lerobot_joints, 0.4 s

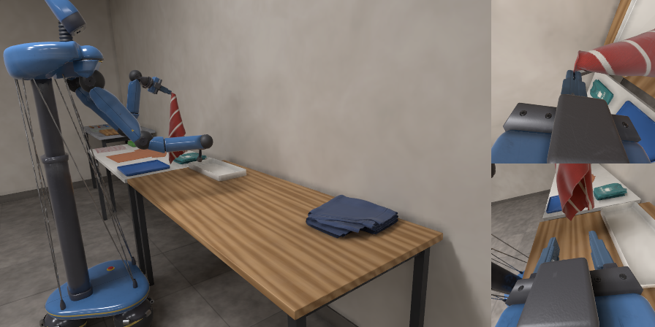R joints 21 28 62 74 -110 -96, 566 -187 245, 1 97 -26, 100 -1 0, 55. L joints -23 33 135 -21 -107 -85, 580 84 559, 88 -1 -47, -47 0 -88, 2. Torso joints 781. Base. Camera -268 -2030 628, 53 81 -24, 83 -56 -5
{"right_j1.pos": 21.1, "right_j2.pos": 27.7, "right_j3.pos": 62.2, "right_j4.pos": 73.9, "right_j5.pos": -109.8, "right_j6.pos": -95.7, "right_grip.pos": 59, "left_j1.pos": -23.1, "left_j2.pos": 32.9, "left_j3.pos": 135.4, "left_j4.pos": -20.6, "left_j5.pos": -107.0, "left_j6.pos": -85.3, "left_grip.pos": 2, "t1.pos": 781.4, "forward.pos": 0.0, "left.pos": 0.0, "turn_left.pos": 0.0}

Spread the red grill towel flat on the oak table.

{"right_j1.pos": 21.1, "right_j2.pos": 27.7, "right_j3.pos": 62.2, "right_j4.pos": 73.9, "right_j5.pos": -109.8, "right_j6.pos": -95.7, "right_grip.pos": 59, "left_j1.pos": -23.1, "left_j2.pos": 32.8, "left_j3.pos": 135.4, "left_j4.pos": -20.6, "left_j5.pos": -106.9, "left_j6.pos": -85.3, "left_grip.pos": 0, "t1.pos": 781.4, "forward.pos": 0.1, "left.pos": 0.0, "turn_left.pos": 0.0}
